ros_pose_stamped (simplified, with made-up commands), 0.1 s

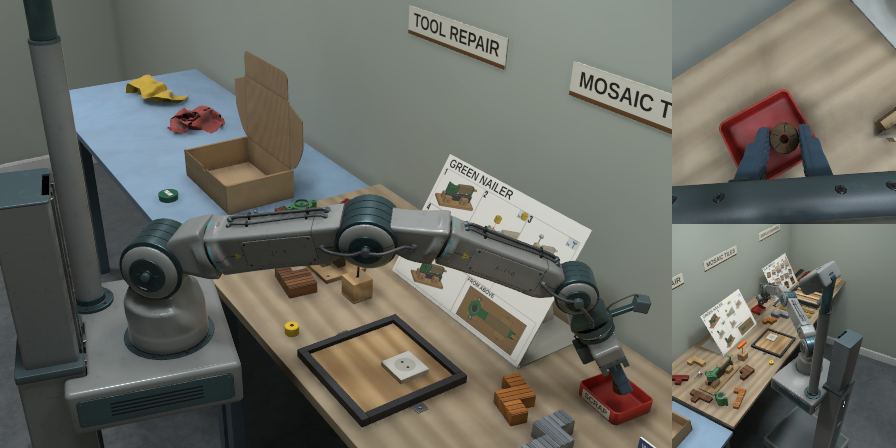R 806 -340 71, 47 -15 -87, -29 -96 1, 29. Base. Camera -5 -1241 980, 26 84 -48, 95 -30 0
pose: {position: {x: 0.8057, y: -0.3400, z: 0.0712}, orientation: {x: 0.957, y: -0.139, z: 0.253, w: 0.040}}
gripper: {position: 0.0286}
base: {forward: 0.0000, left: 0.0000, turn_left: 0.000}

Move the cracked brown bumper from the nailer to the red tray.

pose: {position: {x: 0.8061, y: -0.3400, z: 0.0712}, orientation: {x: 0.957, y: -0.139, z: 0.253, w: 0.039}}
gripper: {position: 0.0002}
